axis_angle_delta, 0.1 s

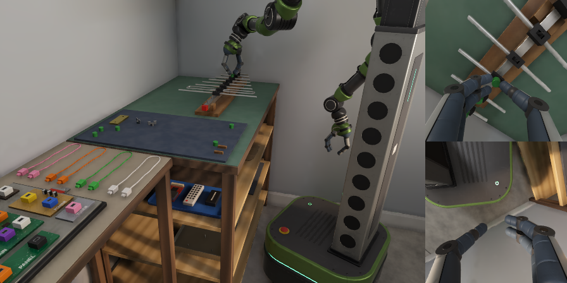R 103 -221 554, 12 0 -99, 99 0 12, 30, tips 0 -24 146, 12 23 147, -12 23 147. L 616 -54 892, -1 -3 -100, 53 85 -3, 12, tips 0 15 146, 12 -15 147, -12 -15 147. Base. Camera -360 1245 1260, 59 -69 -42, -76 -65 0

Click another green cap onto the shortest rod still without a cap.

right position: 0.0 0.0 0.0; gripper: 3.0; thumb: 0.0 0.0 0.1
left position: -0.1 -0.3 0.7; rotation: 0.83 -0.55 -0.03 1.4; gripper: 0.2; thumb: 0.0 -0.6 0.0; index: 0.0 0.5 0.0; middle: 0.0 0.7 -0.1
base: 0.0 0.0 0.0
